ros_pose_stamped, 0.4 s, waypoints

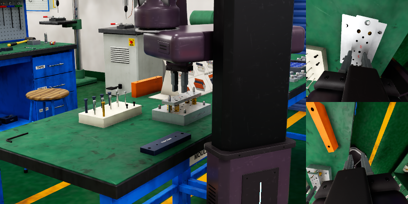R 329 -453 179, 1 0 -100, -63 -78 -1, 26. L 378 -45 113, 0 -1 -100, -86 -50 0, 32. Base. Camera -1123 713 487, 89 -38 -25, -40 -92 -2
right_pose: {position: {x: 0.3287, y: -0.4529, z: 0.1788}, orientation: {x: -0.943, y: 0.334, z: -0.003, w: 0.003}}
right_gripper: {position: 0.0258}
left_pose: {position: {x: 0.3780, y: -0.0450, z: 0.1125}, orientation: {x: 0.867, y: -0.498, z: 0.004, w: 0.002}}
left_gripper: {position: 0.0318}
base: {forward: 0.0000, left: 0.0000, turn_left: 0.000}

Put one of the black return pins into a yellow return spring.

right_pose: {position: {x: 0.3295, y: -0.4528, z: 0.1788}, orientation: {x: -0.943, y: 0.334, z: -0.003, w: 0.002}}
left_pose: {position: {x: 0.4639, y: 0.0745, z: 0.1224}, orientation: {x: 0.867, y: -0.498, z: 0.002, w: 0.001}}
left_gripper: {position: 0.0283}
base: {forward: -0.0001, left: 0.0001, turn_left: 0.000}
